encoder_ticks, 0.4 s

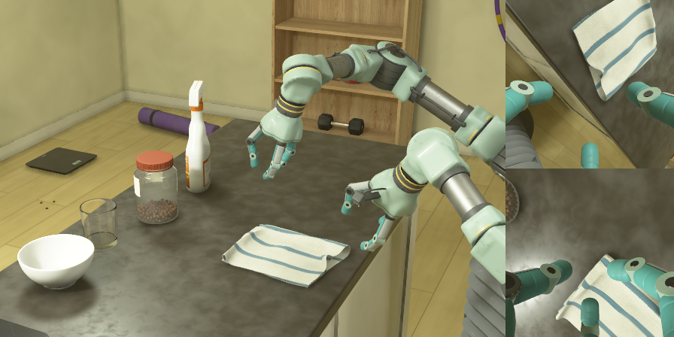R joints 133 45 -124 81 -113 105 37, 574 -405 150, 25 -23 -94, -70 63 -34, 37, tips 0 -27 147, 23 13 146, -23 13 146. L joints 97 18 -65 100 -117 96 7, 492 -72 154, 20 -55 -81, 61 -58 55, 75, tips 0 45 147, 40 -23 146, -39 -22 147. Torso joints 254. Camera 1129 1117 833, -30 -87 -39, -95 33 0
3559,2562,639,2974,757,3242,2473,37,0,-27,147,23,13,146,-23,13,146,3148,2256,1309,3186,717,3146,2129,75,0,45,147,40,-23,146,-39,-22,147,254

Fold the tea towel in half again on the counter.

done
